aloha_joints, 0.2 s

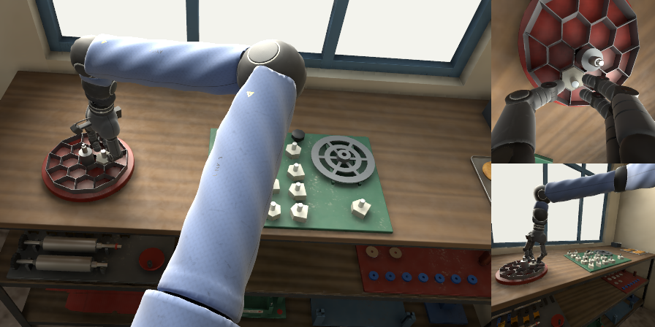R joints 105 14 -111 93 -64 10 125, 808 85 69, 9 13 -99, 70 70 15, 28, tips 0 -26 177, 15 25 179, -15 23 178. Torso joints 598. Base. Camera -4 -320 986, 67 1 -74, 9 -99 7
[1.841, 0.250, -1.930, 1.626, -1.122, 0.177, 2.185, 0.18, 0.000, -0.026, 0.177, 0.015, 0.025, 0.179, -0.015, 0.023, 0.178, 0.598, 0.000, 0.000, 0.000]

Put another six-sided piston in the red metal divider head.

[1.864, 0.258, -1.914, 1.631, -1.143, 0.198, 2.183, 0.19, 0.000, -0.027, 0.177, 0.015, 0.024, 0.178, -0.015, 0.024, 0.178, 0.598, 0.000, 0.000, 0.000]
